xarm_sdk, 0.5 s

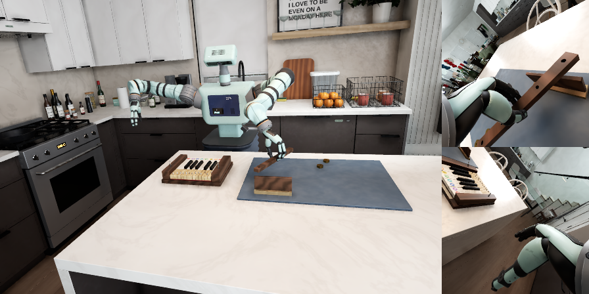R 408 -392 1121, 0 0 -100, 97 25 0, 81, tips 13 -10 103, 20 89 104, 5 90 105. L 616 355 1030, 0 1 -100, -41 -91 -1, 18, tips 13 -25 104, 20 -55 105, 6 -55 105. Base. Camera 1672 481 1450, -90 -30 -33, -29 95 -8
right.set_servo_cartesian([408.1, -391.6, 1121.5, -180.0, 0.0, 104.6])
right.set_gripper_position(850)
right.move_thumb(12.7, -10.3, 103.3)
right.move_index(19.9, 88.9, 104.4)
right.move_middle(5.3, 89.8, 105.2)
left.set_servo_cartesian([616.0, 354.9, 1030.2, -179.5, 0.1, -24.3])
left.set_gripper_position(186)
left.move_thumb(13.1, -24.6, 104.1)
left.move_index(20.3, -54.8, 105.2)
left.move_middle(5.7, -54.8, 105.0)
base.move(0.0, 0.0, 0.0)

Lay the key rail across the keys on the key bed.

right.set_servo_cartesian([408.0, -391.5, 1121.3, -180.0, 0.1, 104.6])
right.move_thumb(12.4, -10.4, 102.7)
right.move_index(20.0, 89.0, 104.4)
right.move_middle(5.7, 90.0, 105.0)
left.set_servo_cartesian([614.4, 235.5, 1029.4, -180.2, 0.1, -45.6])
left.set_gripper_position(30)
left.move_thumb(13.9, -33.9, 101.6)
left.move_index(19.0, -49.4, 103.3)
left.move_middle(5.3, -50.3, 103.2)
base.move(0.0, -0.2, 0.0)
